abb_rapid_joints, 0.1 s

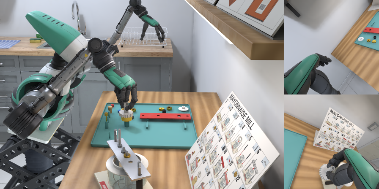R joints 138 83 -77 111 81 -105 45, 465 -404 216, 0 1 -100, 92 -38 0, 6, tips 15 36 124, 24 57 125, 5 57 125, -10 42 56, -22 42 51. L joints 118 58 -40 77 82 -112 -3, 529 395 293, 0 1 -100, -94 34 1, 96, tips 15 12 123, 21 -106 124, 4 -106 125, -13 -107 122, -28 -104 102. Torso joints 120. Base. Camera 575 -1439 640, -5 94 -35, 100 5 0
T_ROB_R: MoveAbsJ [138.4,83.1,-77.0,111.3,81.2,-104.7,44.6], vmax, fine, tool0;
T_ROB_R: g_MoveTo 6.1;
T_ROB_R: Set_thumb [15.2,35.9,123.7];
T_ROB_R: Set_index [23.5,57.3,125.1];
T_ROB_R: Set_middle [5.4,56.6,124.8];
T_ROB_R: Set_ring [-9.8,42.0,56.2];
T_ROB_R: Set_little [-22.1,42.0,51.0];
T_ROB_L: MoveAbsJ [117.7,58.3,-40.0,76.6,81.7,-111.7,-3.3], vmax, fine, tool0;
T_ROB_L: g_MoveTo 96.0;
T_ROB_L: Set_thumb [15.1,12.0,123.1];
T_ROB_L: Set_index [21.1,-105.7,124.2];
T_ROB_L: Set_middle [4.0,-106.2,125.3];
T_ROB_L: Set_ring [-12.5,-106.9,121.5];
T_ROB_L: Set_little [-28.1,-104.4,102.2];
Set_torso [120.1];
Set_base [0.0,0.0,0.0];

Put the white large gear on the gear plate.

T_ROB_R: MoveAbsJ [138.3,84.7,-75.0,103.6,79.2,-105.2,35.6], vmax, fine, tool0;
T_ROB_R: g_MoveTo 0.0;
T_ROB_R: Set_thumb [15.2,47.9,119.7];
T_ROB_R: Set_index [22.8,49.7,122.5];
T_ROB_R: Set_middle [5.3,50.5,122.1];
T_ROB_R: Set_ring [-9.9,42.1,56.1];
T_ROB_R: Set_little [-21.4,41.2,51.7];
